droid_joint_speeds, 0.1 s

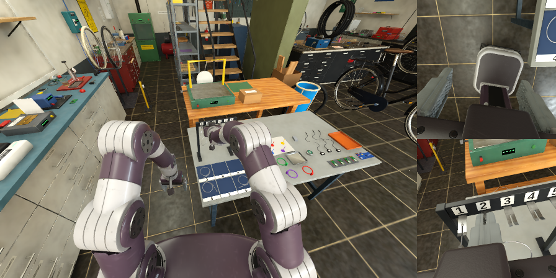R joints -18 36 15 87 -159 25 163, 690 -23 331, 91 13 -40, 15 -99 3, 2. L joints -5 21 22 116 0 21 4, 381 163 171, 0 0 -100, 0 -100 0, 94. Torso joints 775. Base. Camera 26 -1 854, 73 -2 -69, -2 -100 0

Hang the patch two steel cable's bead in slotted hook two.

[0.02, 0.20, -0.07, -0.23, 0.04, -0.11, -0.06, 1.00, 0.00, 0.00, 0.00, 0.00, 0.00, 0.00, 0.00, 0.00, 0.000, 0.000, 0.000, 0.00]
